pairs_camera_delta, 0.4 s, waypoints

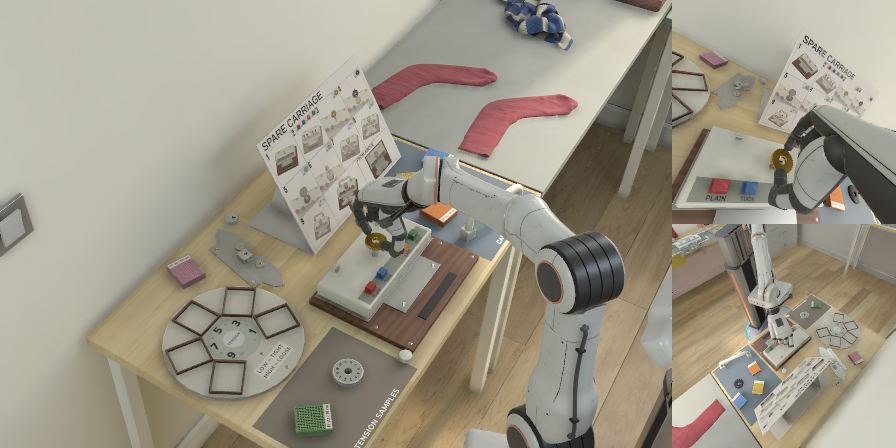R 85 37 1825, -2 71 70, -61 -57 55, 22, tips 23 37 156, 24 96 157, 9 64 89, -14 61 79, -31 60 72. Base. Camera 1391, 1 -72 -70

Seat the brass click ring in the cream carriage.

position x=+0 y=+6 z=+6 grip=-15 thumb thumb_x=+3 thumb_y=+24 thumb_z=-10 index index_x=+4 index_y=-22 index_z=-10 middle middle_x=+0 middle_y=+0 middle_z=+1 ring ring_x=+0 ring_y=+0 ring_z=+0 little little_x=+1 little_y=+0 little_z=+0 | base forward=+0 left=+0 turn_left=+0.0
